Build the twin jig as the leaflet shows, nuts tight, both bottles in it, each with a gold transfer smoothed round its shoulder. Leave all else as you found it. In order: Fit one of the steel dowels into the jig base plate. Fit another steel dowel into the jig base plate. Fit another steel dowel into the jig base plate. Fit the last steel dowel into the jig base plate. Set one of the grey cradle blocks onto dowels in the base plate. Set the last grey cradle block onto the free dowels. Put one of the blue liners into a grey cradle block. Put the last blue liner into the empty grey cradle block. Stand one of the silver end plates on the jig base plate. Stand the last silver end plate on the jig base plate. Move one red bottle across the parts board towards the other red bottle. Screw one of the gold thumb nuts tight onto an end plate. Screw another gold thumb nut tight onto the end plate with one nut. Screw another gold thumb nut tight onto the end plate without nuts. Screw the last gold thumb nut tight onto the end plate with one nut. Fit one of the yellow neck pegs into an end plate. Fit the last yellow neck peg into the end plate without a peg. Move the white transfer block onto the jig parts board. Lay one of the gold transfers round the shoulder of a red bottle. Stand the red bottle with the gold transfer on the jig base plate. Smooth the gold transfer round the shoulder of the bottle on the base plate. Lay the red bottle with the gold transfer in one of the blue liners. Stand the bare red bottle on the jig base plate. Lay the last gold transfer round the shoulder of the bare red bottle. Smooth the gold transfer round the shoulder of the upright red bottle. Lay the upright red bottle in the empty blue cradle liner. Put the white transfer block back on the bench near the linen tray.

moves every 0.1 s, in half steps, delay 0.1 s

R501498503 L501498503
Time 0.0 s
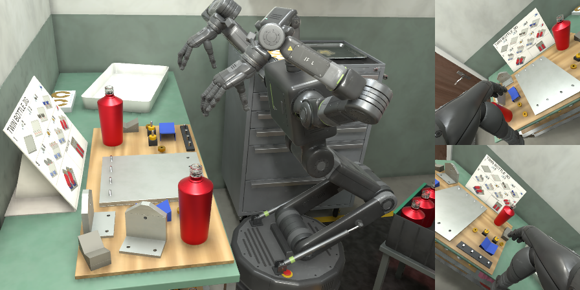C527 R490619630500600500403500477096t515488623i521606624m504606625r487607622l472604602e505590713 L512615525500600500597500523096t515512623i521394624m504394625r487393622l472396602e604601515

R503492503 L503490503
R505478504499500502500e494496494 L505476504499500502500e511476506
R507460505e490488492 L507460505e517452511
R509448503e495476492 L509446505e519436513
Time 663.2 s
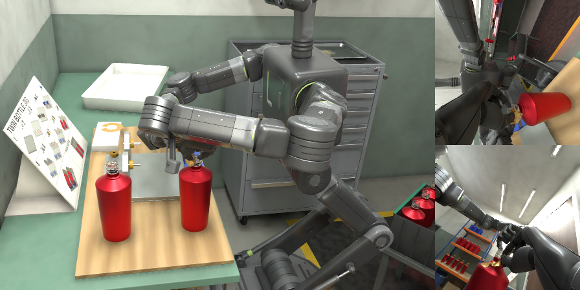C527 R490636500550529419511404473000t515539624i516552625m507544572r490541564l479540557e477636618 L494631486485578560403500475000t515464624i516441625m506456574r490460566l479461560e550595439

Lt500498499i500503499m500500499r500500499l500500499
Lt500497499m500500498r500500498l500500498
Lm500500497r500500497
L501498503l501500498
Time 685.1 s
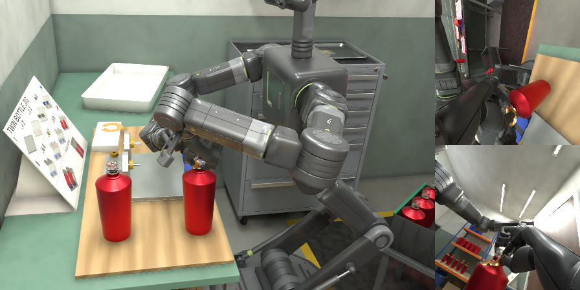C527 R492637497550529419511404473000t515539624i516552625m507544572r490541564l479540557e477637616 L495634482475574563406466503004t515464623i516434625m507456570r490460563l479461557e555601437

hold
R502498501
hold
hold
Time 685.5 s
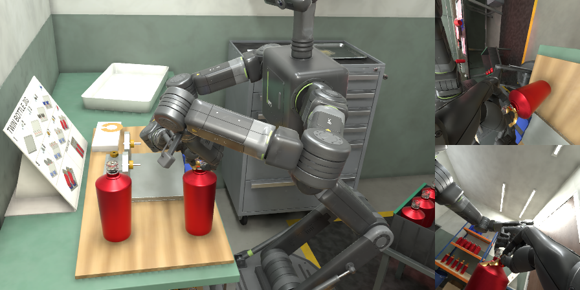C527 R492637497550529419511404473000t515539624i516552625m507544572r490541564l479540557e477637616 L495634482475574563406466503004t515464623i516434625m507456570r490460563l479461557e556601437

hold
Lt500501501m500500501
Lt500504501m500500502r500500501l500500501
Lt500507501r500500502l500500502
Lt500507500i499500500m499500502
Lt500505500m499500502r500500502l500500502
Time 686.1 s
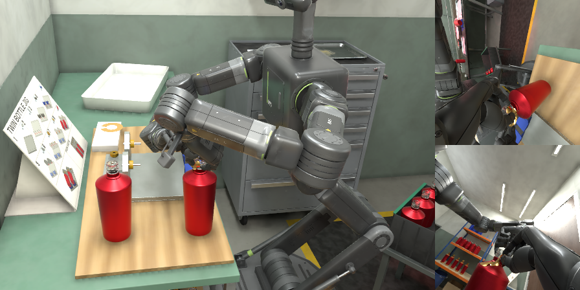C527 R492637497550529419511404473000t515539624i516552625m507544572r490541564l479540557e477637616 L495634482475574563406466503009t515469624i516434625m507456572r490460564l479461558e556601437

Lm500500502
Lm500500502
hold
hold
hold
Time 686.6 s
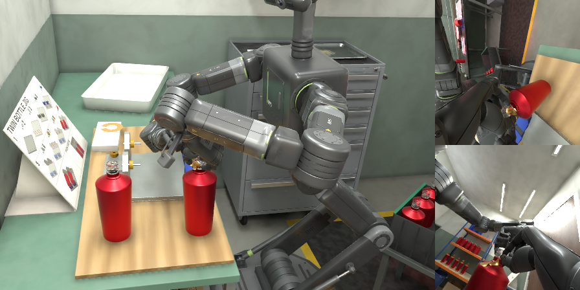C527 R492637497550529419511404473000t515539624i516552625m507544572r490541564l479540557e477637616 L495634482475574563406466503012t515472624i515434625m506457574r490460566l479461560e556601437

hold
hold
hold
hold
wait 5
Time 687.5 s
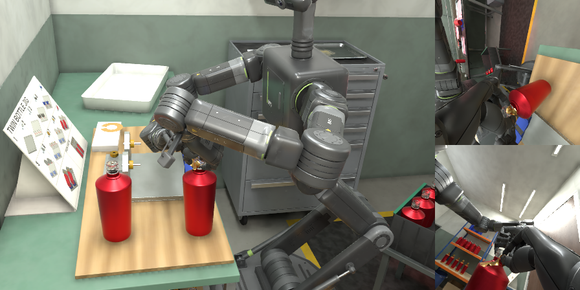C527 R492637497550529419511404473000t515539624i516552625m507544572r490541564l479540557e477637616 L495634482475574563406466503012t515472624i515434625m506457574r490460566l479461560e556601437

hold
hold
hold
hold
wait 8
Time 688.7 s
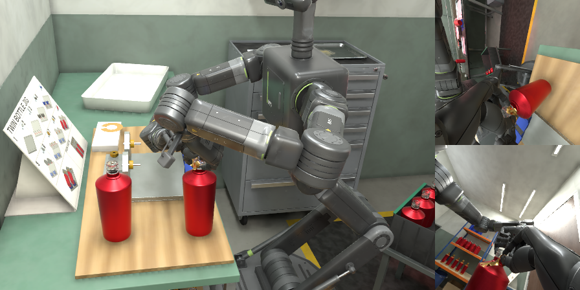C527 R492637497550529419511404473000t515539624i516552625m507544572r490541564l479540557e477637616 L495634482475574563406466503012t515472624i515434625m506457574r490460566l479461560e556601437

hold
hold
hold
hold
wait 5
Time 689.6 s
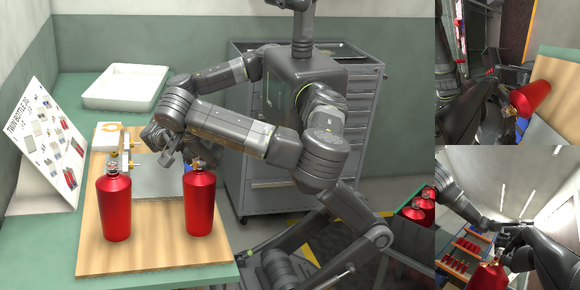C527 R492637497550529419511404473000t515539624i516552625m507544572r490541564l479540557e477637616 L495634482475574563406466503012t515472624i515434625m506457574r490460566l479461560e556601437

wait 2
Li500501499
hold
Li500501500
hold
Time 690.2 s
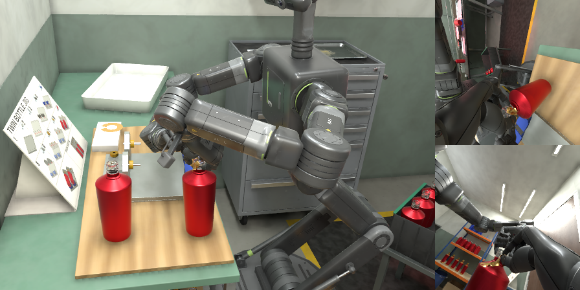C527 R492637497550529419511404473000t515539624i516552625m507544572r490541564l479540557e477637616 L495634482475574563406466503012t515473624i515434625m506456574r490460566l479461560e556601437

hold
hold
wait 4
L503498503i500502500
R503498499502502501500 L504498499
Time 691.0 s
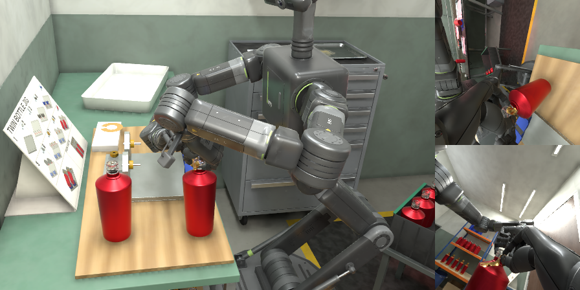C527 R492637497550529419511404473000t515539624i516552625m507544572r490541564l479540557e477637616 L495634482475574563406466503012t515473624i515434625m506456574r490460566l479461560e556601437

R504500495504504501500 L506498496
R505502491505504504500 L506498494
R505502491505504504500 L508498495
R503500491505506504500 L508496495e503510499
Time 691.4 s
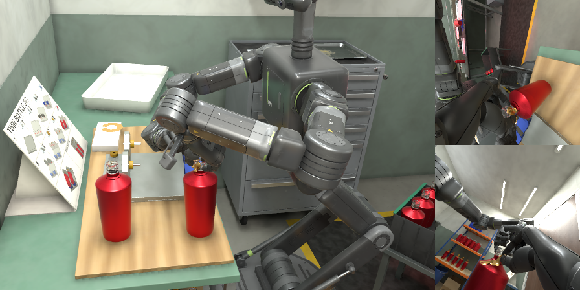C527 R493637495547533418512406469000t515539624i516552625m507544572r490541564l479540557e477636615 L496634480475574563406466503012t515473624i515434626m506456574r490460566l479461560e557602436

R502500494506504502500 L506496496i500501499
R503498497504502501500 L506496496
L507486486
L508476479i500499500e507504498
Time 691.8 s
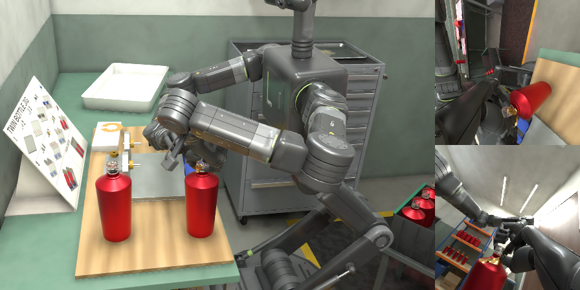C527 R493638493545536418512407466000t515539624i516552625m507544572r490541564l479540557e476635615 L497633478475574563406466503012t515473624i515435625m506456574r490460566l479461560e558603436

L505480485e503508499
R501498503 Li500499501e500502500
hold
hold
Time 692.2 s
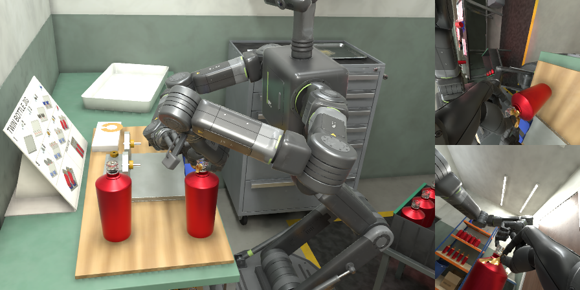C527 R493638493545535418512407466000t515539624i516552625m507544572r490541564l479540557e477635615 L498631476475574563406466503012t515473624i515434626m506456575r490460566l479461560e559603436

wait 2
Ri500499500
R502496501499500502500t500500499i500501500m500500501r500500501l500499501
R501494503t500497500i499505500m500500502r500500502l500500501
Rt500495500i499507500l500500501
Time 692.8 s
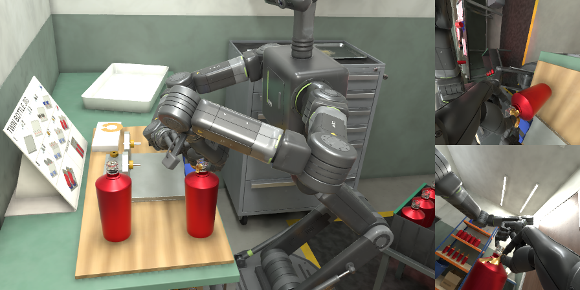C527 R493638493545536418513407466000t515538624i516553625m507544572r490540564l478539558e476635615 L498631476475574563406466503012t515473624i515434626m506456574r490460566l479461560e559603436

R499498508m500500502l501500501
R498500512
R494500517i500502500
R492500521
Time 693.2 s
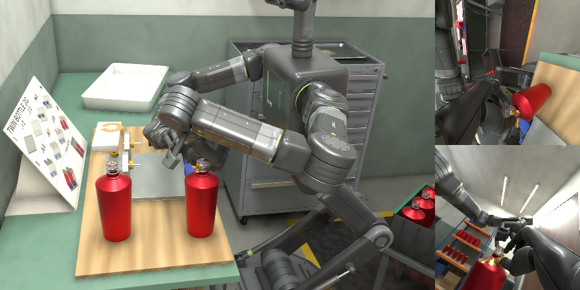C527 R492638495545536418513407466003t515534624i516559625m507544575r490540566l479539559e476635617 L498631476475574563406466503012t515473624i515434626m506456574r490460566l479461560e559603436

R489496524
R488494528
R488490528
R488490528
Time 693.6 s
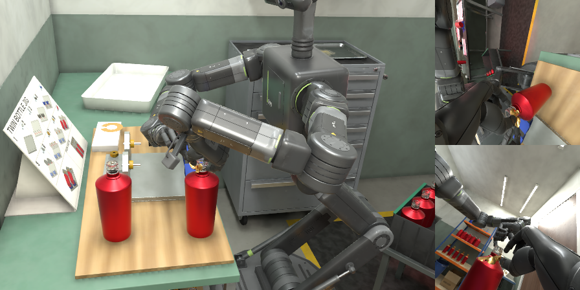C527 R490637500545536418513407466003t515534624i516560625m507544575r490540566l479539559e476634621 L498631476475574563406466503012t515473624i515434626m506456574r490460566l479461560e559603436

R494492517
hold
hold
R501498503
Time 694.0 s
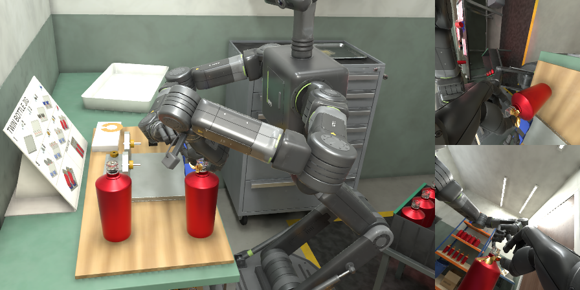C527 R488636502545536418513407466003t515534624i516560625m507544575r490540566l479539559e475633623 L498631476475574563406466503012t515473624i515434626m506456574r490460566l479461560e559603436

hold
R497496508503504499500 L503500497502496501500
R492492516507510498500 L506504489504490501500
R486486527512518496500 L510510478509482503500e532520493
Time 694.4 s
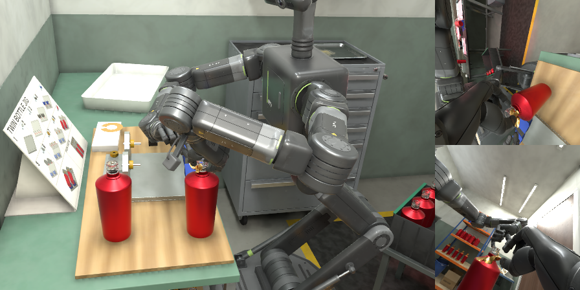C527 R487636503543537418511407464003t515534624i516560625m507544575r490540566l479539559e475632626 L498632475473573563406465499012t515473624i515434626m506456574r490460566l479461560e560604435

R480482537517524495500 L515516469513476505500e550532491
R476480542521528495500 L516520463515470505500e558532491
R473478545523530496500 L517522459517468506500e560530494
R476482542519528494500 L516520463515472505500e552532498
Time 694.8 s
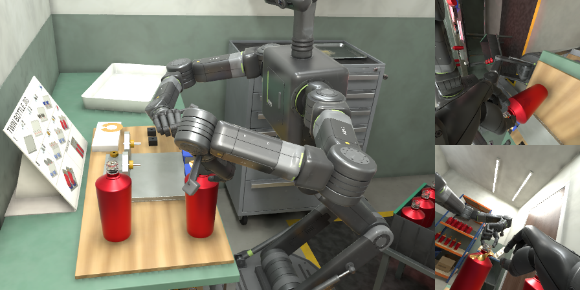C527 R481633511528548417499414449003t515534624i516560625m507544575r490540566l479539559e475627639 L500636467457564563410463476012t515473624i515434626m506456574r490460566l479461560e572610433

R481484536515522495500 L513514471511476504500e542528501
R483486528514518497500 L509512476509480503500e533520502
R484486526514518497500 L511512476509482503500e535516502
R487490525512516496500 L510512478509482503500e531518503
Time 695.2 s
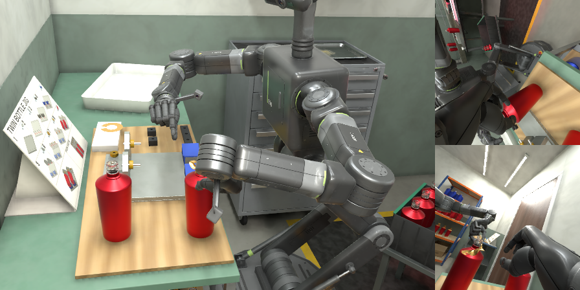C527 R477631518517557419488420441003t515534624i516560625m507544575r490540566l479539559e476621648 L502639460446558561416463460012t515473624i515434626m506456574r490460566l479461560e580615434

R487488525511514498500 L509510480509484503500e526520503
R487488523511514498500 L509510482508484503500e526514503
R485490522512516496500 L509512482508484503500e528514504
R485488524512518496500 L509512480509482503500e526522505
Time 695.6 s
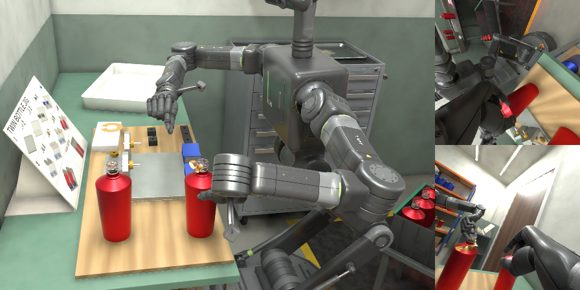C527 R473629522509563423479426436003t515534624i516560625m507544575r490540566l479539559e477615653 L503642456437553557423464448012t515473624i515434626m506456574r490460566l479461560e586618434

R484486526511518498500 L508510477509482503500e524536509
R483486528514518497500 L511512476509480503500e521552512
R479484535517522495500 L513518475514476503500e523570519
R475482540521528495500 L517526476518472502500e527578525
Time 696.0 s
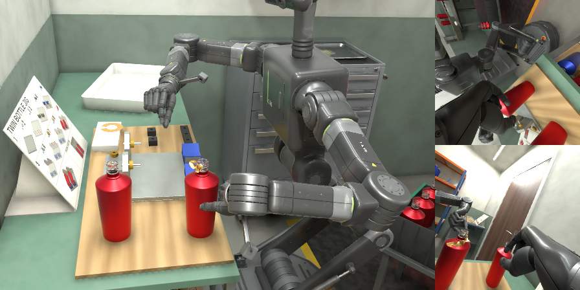C527 R469627528501571429467433433003t515534624i516560625m507544575r490540566l479539559e479607657 L505645450428547551432468434012t515473624i515434626m506456574r490460566l479461560e591629437

R472478543524530494500 L520534499523480500500e526570527
R472480541522530493500 L521540531525492496500
R470480542521530495500 L519540554524502492500
R470482542524530494500 L515538563522510491500
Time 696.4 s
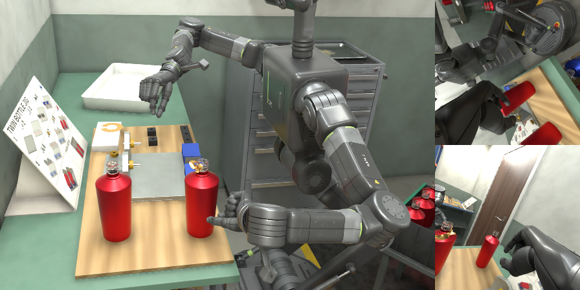C527 R462623537490581442450446433003t515534624i516560625m507544575r490540566l479539559e482593661 L509653454424539552438482424012t515473624i515434626m506456574r490460566l479461560e596642442

R470480540524530494500 L514536567521512490500
R471480538524530494500 L515534565520514492500e505524515
R470482540524530494500 L514528556515512493500
R468480542523530496500 L510522544513508494500
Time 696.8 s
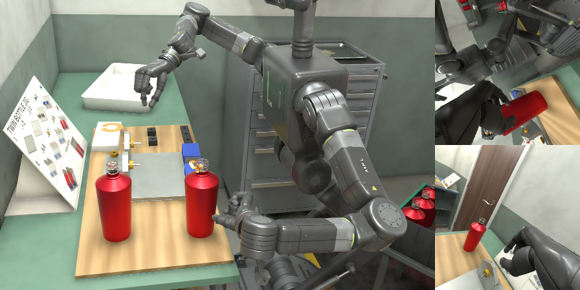C527 R455620546483590460433460438003t515534624i516560625m507544575r490540566l479539559e486581660 L512660467432536564431496428012t515473624i515434626m506456574r490460566l479461560e597648446

R468482542523530496500 L505512527508506496500
R469480540522530493500
R469482538522530493500
R470484536521528495500
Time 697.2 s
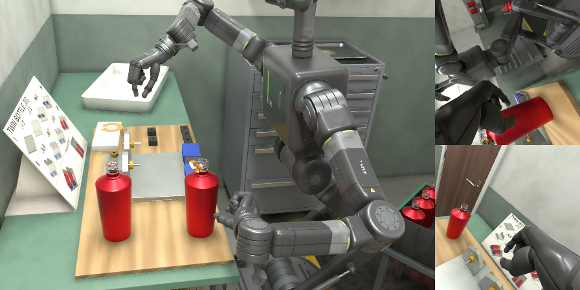C527 R449617555481596479419473449003t515534624i516560625m507544575r490540566l479539559e488573657 L513662471434534567429500430012t515473624i515434626m506456574r490460566l479461560e596649447

R476486530518522496500e509468480
R483490524512516496500
R491494514507510498500
hold
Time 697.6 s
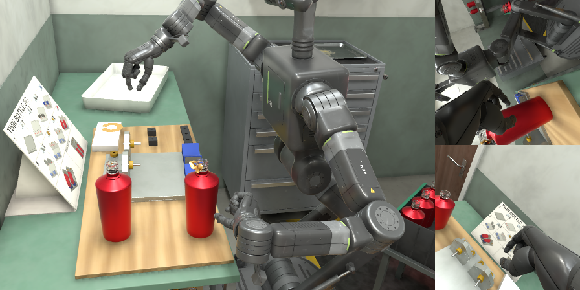C527 R445615560481598491412479457003t515534624i516560625m507544575r490540566l479539559e489568654 L513662471434534567429500430012t515473624i515434626m506456574r490460566l479461560e596650447

hold
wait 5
Lt500501500i500498500
Lt500508502i500489502m500499507r500501504l500500501
Lt500522502i501476502m499491530r499500522l502504511
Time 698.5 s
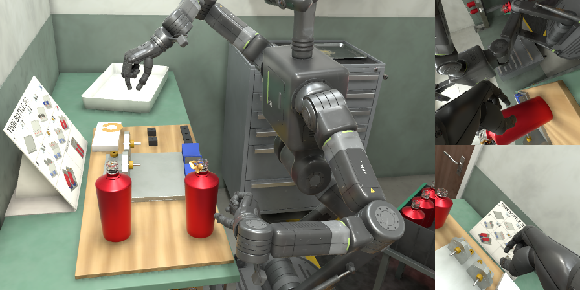C527 R445615560481598492412479457003t515534624i516560625m507544575r490540566l479539559e489568654 L513662471434534567429500430016t515475625i515430626m506456576r490460567l479461560e596650447

Lt500532500i501469499m498464546r497477548l500493535
Lt500530497i505473496m498442539r497444550l495462546
Lm499449518r498434529l491434529
Lm500474502r500457506l494449508
